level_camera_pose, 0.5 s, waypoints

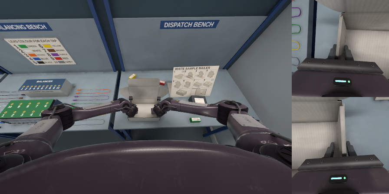R 106 766 336, 10 92 38, 99 -12 3, 38. L -140 753 342, -24 87 43, 97 24 4, 24. Base. Camera 791, 0 85 53, 100 0 0
R527691334510592538599488503038 L465688335476587543597524504024 B500500500

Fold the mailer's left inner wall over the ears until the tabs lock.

R527692334510592538599488503038 L464691335475587543597526504023
